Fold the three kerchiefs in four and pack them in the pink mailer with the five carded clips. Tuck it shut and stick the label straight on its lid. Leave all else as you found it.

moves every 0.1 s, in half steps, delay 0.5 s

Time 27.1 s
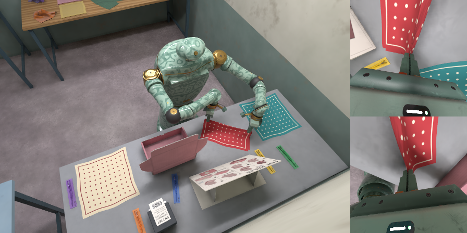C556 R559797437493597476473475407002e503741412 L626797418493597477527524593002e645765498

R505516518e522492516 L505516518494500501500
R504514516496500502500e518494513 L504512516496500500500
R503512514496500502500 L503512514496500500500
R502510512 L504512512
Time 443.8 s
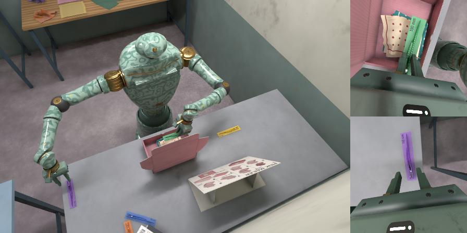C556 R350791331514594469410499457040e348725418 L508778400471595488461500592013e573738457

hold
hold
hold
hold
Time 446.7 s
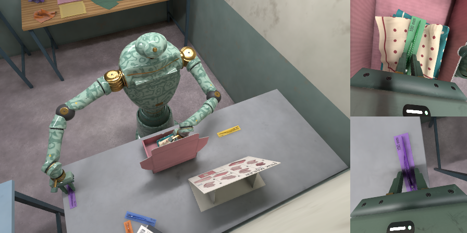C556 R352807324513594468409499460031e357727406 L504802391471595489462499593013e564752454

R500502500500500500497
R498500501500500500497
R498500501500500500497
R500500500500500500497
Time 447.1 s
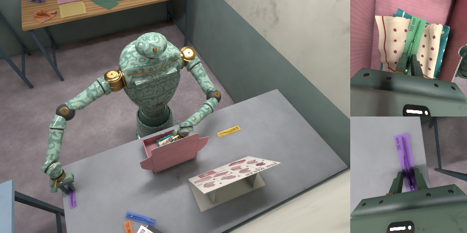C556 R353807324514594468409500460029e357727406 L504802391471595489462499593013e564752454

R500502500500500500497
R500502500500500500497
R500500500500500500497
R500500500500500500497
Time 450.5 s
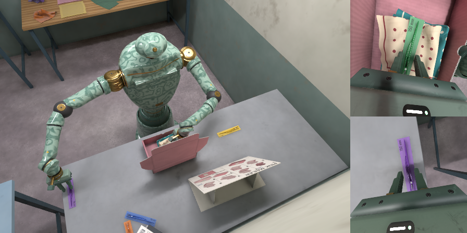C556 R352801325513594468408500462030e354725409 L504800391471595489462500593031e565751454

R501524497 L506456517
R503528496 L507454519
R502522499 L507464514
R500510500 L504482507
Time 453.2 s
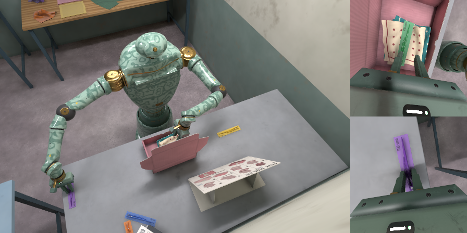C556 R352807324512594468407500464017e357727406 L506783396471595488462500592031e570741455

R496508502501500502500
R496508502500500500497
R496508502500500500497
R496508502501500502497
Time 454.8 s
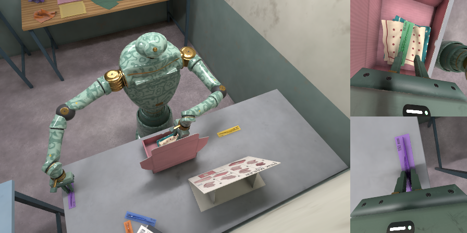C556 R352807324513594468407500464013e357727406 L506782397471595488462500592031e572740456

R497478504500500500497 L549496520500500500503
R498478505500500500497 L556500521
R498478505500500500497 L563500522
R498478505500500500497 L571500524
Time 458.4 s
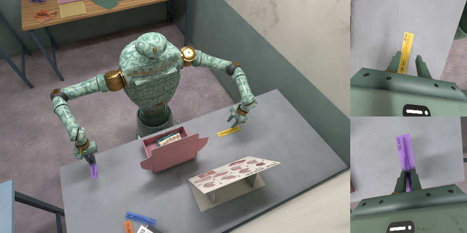C556 R388781358512594468407499463013e340729434 L595787425471595488462500593040e598738503

R582494541 L519506502
R578496538 L514506502
R576498535 L509502500
R576498533e549478434 L504502500
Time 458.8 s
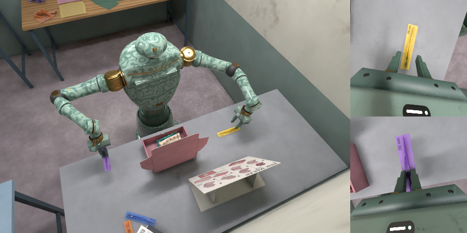C556 R407779368513594468407500462013e343726427 L603790426471595489463500593040e598739501

R576498530e557472432
R576500530e564472433
R577500532
R576500530
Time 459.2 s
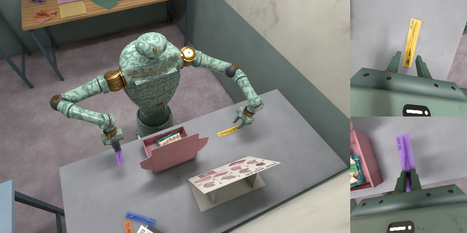C556 R422778376512594468407499462013e348723417 L606791426471595488463500593040e597740500

R574500529499500498497 L498500501500502500500
R570500527499500498497
R564498523
R551500521502498499497e560486473
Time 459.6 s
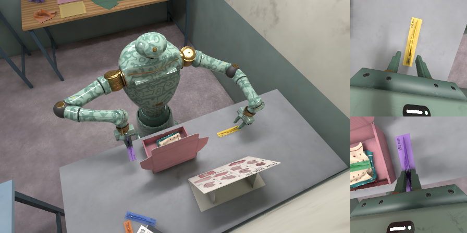C556 R438778382512594468407499462013e360718403 L607791426471595489463500593040e597740500

R542500516502498499497e551490481
R534502505499500498497 L500498500
R530506493500500500497
R532510479500500500497
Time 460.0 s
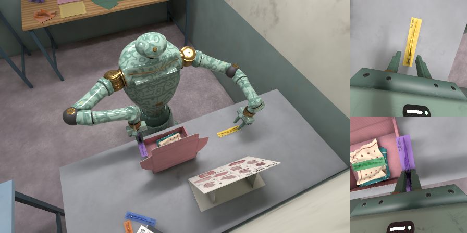C556 R455778388512594468407499463013e381715389 L607791426471595489464500593040e597740500

R534516469500500500497
R531520459499500498497
R523518457499500498497
R512510471500500500497
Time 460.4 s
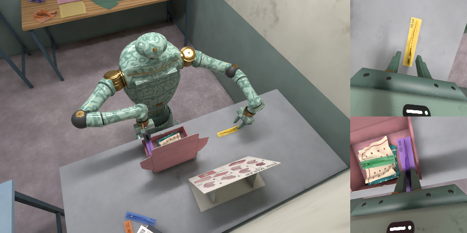C556 R464778390513594468407500462013e391714386 L607791426471595489464500593040e597740500

R504504491500500500497
R500500500499500498497
R498498501499500498497
R500498500500500500497
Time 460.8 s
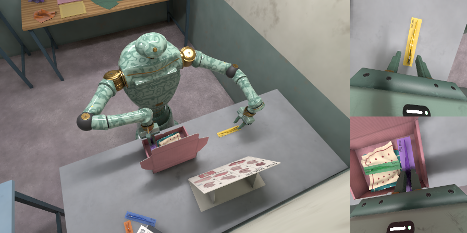C556 R470782383513594468407500462013e395716384 L607791426471595489464500593040e597740500

R500498500500500500497
R500500500500500500497
R498500501500500500497
R498500501500500500497
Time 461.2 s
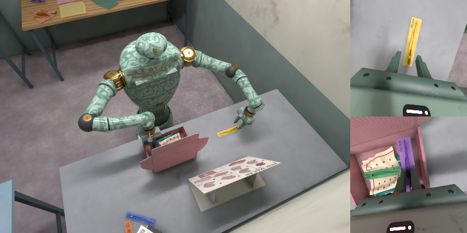C556 R471783381513594468407500462013e395717384 L607791426471595489464500593040e597740500

R498498501500500500497 L501498502
R500498500500500500497
R500498500500500500497
R500500500500500500497
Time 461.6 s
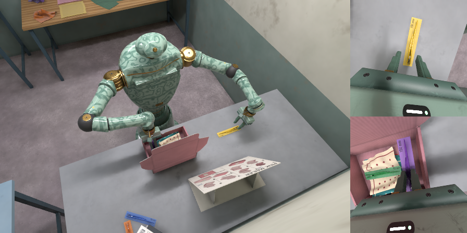C556 R471783380513594468407500462013e395717384 L607791426471595489464500593040e597740500

R498500501500500500497 L498500501500500500497
R495508496500500500497 L495506503
R492522488500500500497 L485516506500498500500
R490532485500500500497 L482524505
R490534489500500500497 L483526502500498500497
R492536493500500500497 L487524500
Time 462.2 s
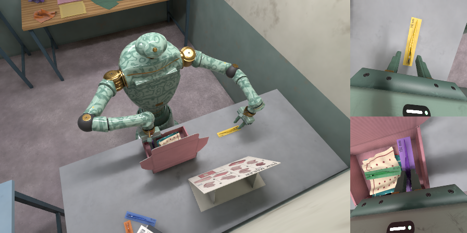C556 R471783380513594468407500462013e395717384 L607791426471595489464500593040e597740500

R494538497 L488522499
R497540499 L490522498
R498540501 L492522497
R498536501 L495522498
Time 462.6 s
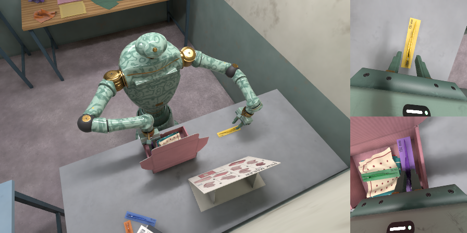C556 R470786379513594469407500462013e394719384 L604794427471595489463500593037e597741502

R498532501e504512500 L495520498500500500497
R500530500 L495520498
R500526500 L496520497
R498524501 L497520499
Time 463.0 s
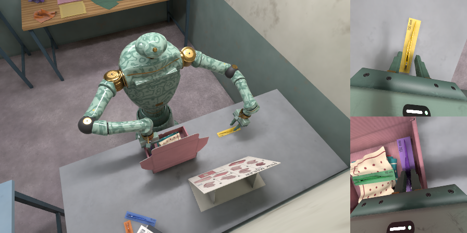C556 R469796377513594469407500462013e394725384 L602800427471595488463500593034e597744502

R500520500 L497516499
R500514500 L497512499
hold
hold
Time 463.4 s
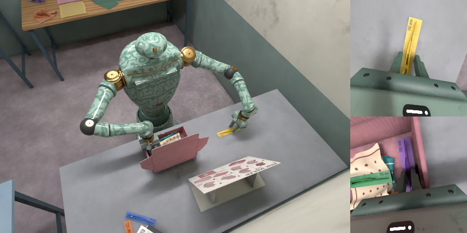C556 R468802377513594468407500462013e395727384 L601803426471595489463500593031e596745501

R501504502500500500510 L500500500500500500496
R501504502500500500508
L500502500500500500496
R500498500
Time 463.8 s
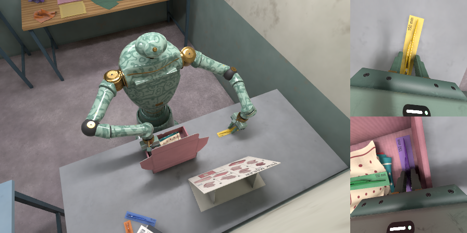C556 R468806377513594468407500462013e395730384 L600807426471595488463500593031e595747501

L499500503500500500496
hold
L500500500500500500496
hold
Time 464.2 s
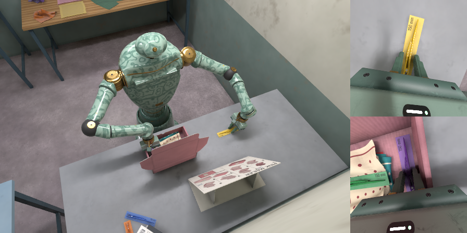C556 R468806378513594468407500462021e395730384 L600807426471595488463500593027e595747501

L500500500500500500496
hold
hold
hold
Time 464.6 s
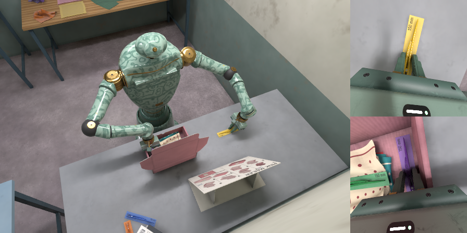C556 R468806377513594468407500462021e395730384 L600807426471595488463500593014e595747501

R497490499 L501498502500500500496
R494482501 L503494501
R495472503 L503486501
R494468505 L500482500
R495460507 L500476500
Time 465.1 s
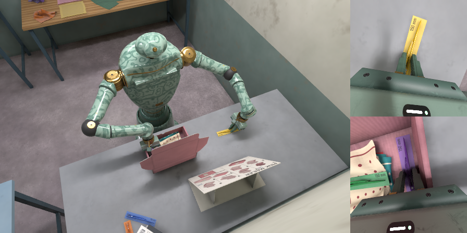C556 R468806377513594468407500462021e395730384 L600807426471595488463500593013e595747501

R494452510500500500503 L497470499
R496438513 L495458498
R496432518500500500503 L489450497
R494438519501498502500e493460504 L487446496
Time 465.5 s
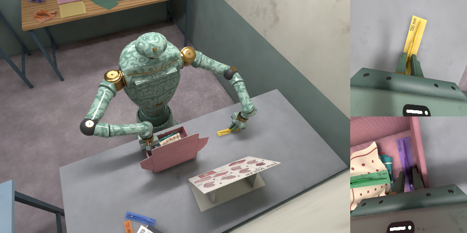C556 R467801378513594468407500462021e393727385 L601805426471595488463500593013e596746501

R490448516e491464505 L482450496
R477460507499494503500 L466452495
R461470498497490504505 L448454495
R437474487497488504500 L425454494
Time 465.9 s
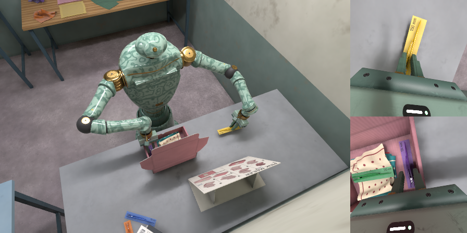C556 R466789381513594468407500462026e391721385 L600797425471595488463500593013e597743502

R421478482500490504500 L410458492
R414482477500490504500 L399462491
R413486475498488505505 L395468489
R418490477498488505500 L397478483
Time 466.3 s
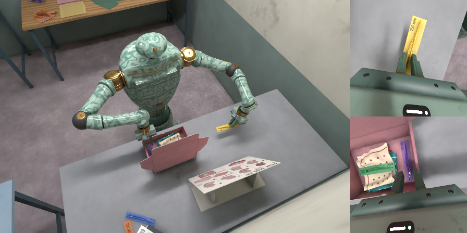C556 R463781383513594468409499459031e388716386 L594788425471595488462500593013e598740502

R428492479497490504500 L400488477500500500500
R438494476497492504500 L405496473
R445494472498492505500 L405498468
R448494468500492504500 L401498465498500501500
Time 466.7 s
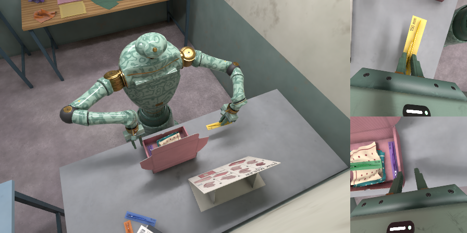C556 R445776378513594469413496451036e367716398 L573779422472595488462500593013e598737500

R449496466499494503503 L397498466497500499500
R449496463497494504500 L396498464497500499500
R454498463497494504500 L398500465497500499500
R459498465499492503500 L403500465
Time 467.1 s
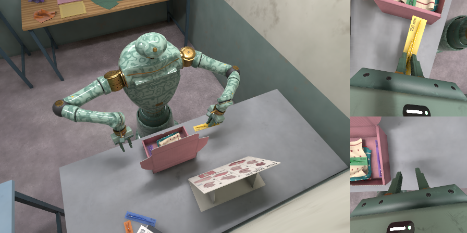C556 R431775374513594468417493445036e355719409 L552778417472595488462501593013e595737489

R466498468499492503500 L408500466496500500500
R470496473497492504500 L418500468
R477498478497494504500 L428500470
R485498485499494503500 L442500474496500500500
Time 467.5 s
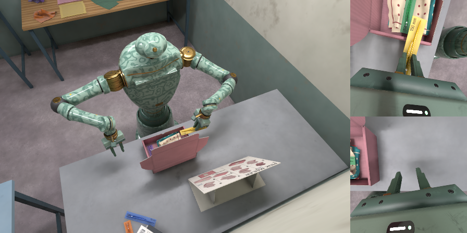C556 R421774366513594468420491441039e350722415 L531777409473595487462502593013e588738474

L453502475495500498500
R499498498498496501500 L466504468492500497500
R500500500 L475510461491500496500
R498500501500500500500 L483518455489500497500
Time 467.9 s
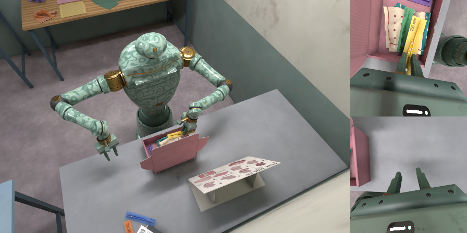C556 R415774361513594468423489437039e348723417 L515778403473595485462504593013e580738464

L489522452489500497500
R500500500 L496524457489500497500
L501526463489500497500
L506530472492500497500
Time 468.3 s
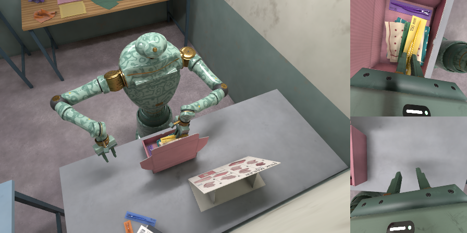C556 R414773359513594468426488434039e348723418 L505779395475595481463509592013e571739455

L507536478495500498500
L508542485495498498500
L507544487495498498500
L505530493
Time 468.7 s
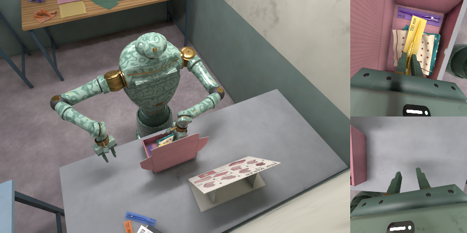C556 R413774359513594468425488435039e348723418 L504783387477594475463515592013e567741452

hold
hold
hold
L504514498
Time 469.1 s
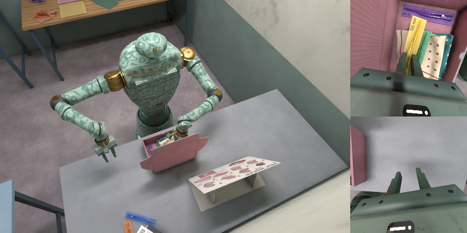C556 R414774359513594468425488435039e348723418 L506792383479593471463520591013e565748453

L505528497
L505534497
L504530500
L504524498
L504520500
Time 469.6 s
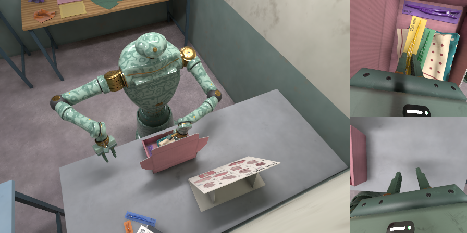C556 R414774359513594468425488435039e348723418 L506794382479593470463521590013e564749453

L502512499
L500506500500500500510
hold
L500500500500500500504
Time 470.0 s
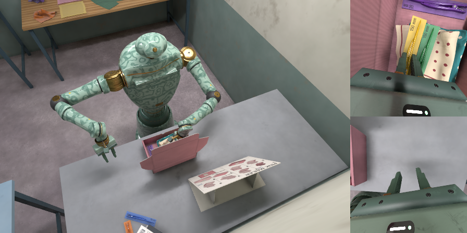C556 R414774359513594468425488435039e348723418 L507801382479593470463520591013e564753454

hold
L500498500
hold
hold
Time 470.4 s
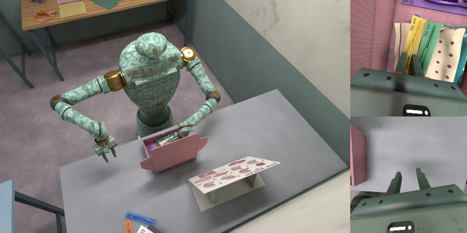C556 R414774359513594468425488435039e348723418 L507803381479593470463520591023e563754455

hold
L499482503
L498466505
L497458508
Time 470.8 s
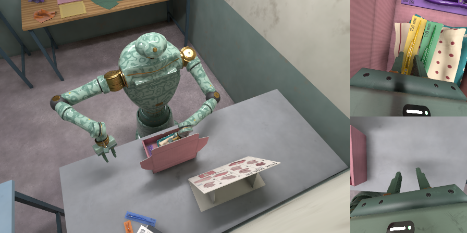C556 R414774359513594468425488435039e348723418 L507803381479593470463520591027e563754455

L497462511503500501503
L495460512
L494460514
L494460519502502499500
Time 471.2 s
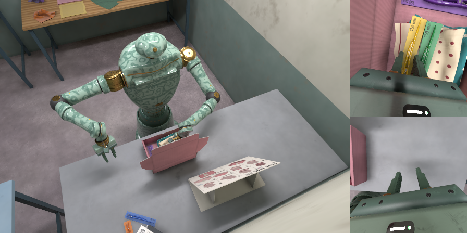C556 R414774359513594468425488435039e348723418 L507802382479593470463520591027e564753454

L496462522504500500500
L497460533507500501500
L499460546510500502500
L504460556512500501500
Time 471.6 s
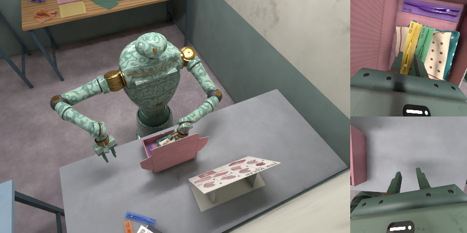C556 R414774359513594468425488435039e348723418 L506793383478593471462520591030e565749454

L509462561512500501500
L515468560512500501500
L519476553509498500500e527482522
L523480549509496500500
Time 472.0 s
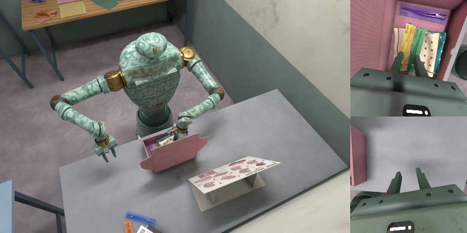C556 R414774359513594468425488435039e348723418 L505785388478594473463517591030e568743454

L529484548507494501500
L537486546506494499500
L544486547506494499500
L550486549506494499500
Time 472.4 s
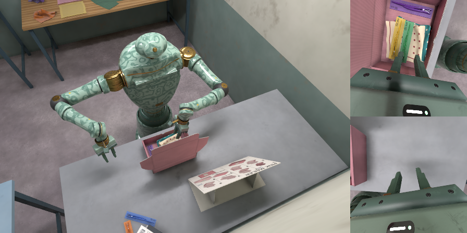C556 R414774359513594468425488435039e348723418 L508777401478596481462510592030e575736458

L555488550507494501500
L561488549507494501500
L568488548506494499500
L575490549506494499500
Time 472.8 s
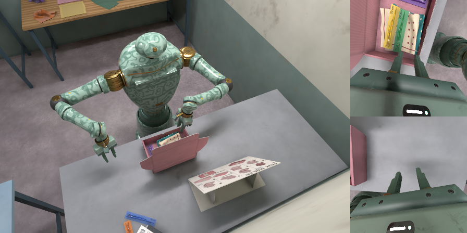C556 R414774359513594468425488435039e348723418 L513774410478596483459506591030e581733463

L581492548506494499500
L588494549506494499500
L593494549506494499500
L598496546506494499500
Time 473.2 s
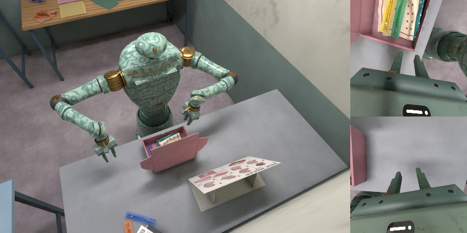C556 R414774359513594468425488435039e348723418 L524771420479597486455503589030e589730474

L594498544506494499500
L562500529
L523500510
hold
